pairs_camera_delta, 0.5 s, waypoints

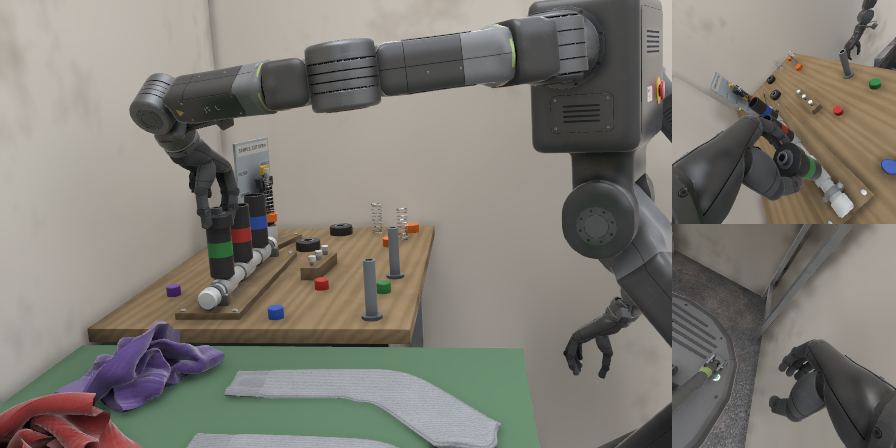R 577 333 1683, 6 98 20, -86 -5 51, 40, tips 15 20 124, 21 74 126, 4 75 125, -12 75 122, -28 77 109. L -201 -15 1249, 6 97 21, -39 22 -89, 48, tips 18 -14 124, 24 -77 126, 6 -76 125, -10 -42 56, -22 -42 51. Base. Camera 1180, -6 -98 -20

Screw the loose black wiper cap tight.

R: position x=+0 y=+0 z=+0 grip=+1 thumb thumb_x=+0 thumb_y=+0 thumb_z=+0 index index_x=+0 index_y=+0 index_z=+0 ring ring_x=+0 ring_y=+0 ring_z=+0 little little_x=+0 little_y=+0 little_z=+0 | L: position x=-2 y=-9 z=-2 rotation rx=+0.0 ry=+0.3 rz=+0.2 grip=+13 thumb thumb_x=-2 thumb_y=+7 thumb_z=+0 index index_x=+0 index_y=-9 index_z=+0 middle middle_x=+0 middle_y=-8 middle_z=+0 ring ring_x=+0 ring_y=+2 ring_z=+2 little little_x=+0 little_y=+1 little_z=+1 | base forward=+0 left=+0 turn_left=+0.0
